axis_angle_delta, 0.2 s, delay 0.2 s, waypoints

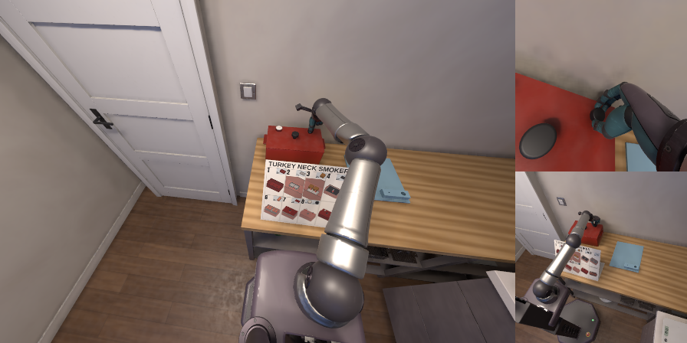R 832 -35 158, 0 1 -100, 97 -23 0, 22, tips 15 28 124, 24 64 126, 6 65 126, -10 42 56, -22 41 51. Base. Camera 18 163 792, 60 8 -80, 13 -99 0

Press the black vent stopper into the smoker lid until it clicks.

position: -0.1 0.0 -0.9; rotation: -0.67 -0.17 -0.72 0.6; gripper: 0.8; thumb: 0.4 3.0 -1.2; index: -0.3 -1.7 -0.6; middle: -0.1 -1.6 -0.6; ring: 0.0 -0.1 0.0; little: 0.0 0.0 0.0
base: 0.0 0.0 0.0
